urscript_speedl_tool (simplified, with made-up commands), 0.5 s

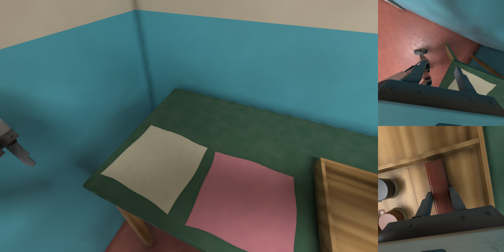R 617 430 96, -31 94 15, 42 0 91, 41. L -368 319 181, 0 100 0, 26 0 97, 69. Base. Camera 476, 0 69 72, 100 0 0

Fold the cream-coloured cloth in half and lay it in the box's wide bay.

right: speedl(in_tool([0.004, 0.000, -0.011, 0.00, 0.00, 0.00]), a=5)
right: rq_move(92)
left: speedl(in_tool([-0.001, 0.004, 0.002, 0.00, 0.00, 0.00]), a=5)
left: rq_move(95)
set_base([0.000, 0.000, 0.000])
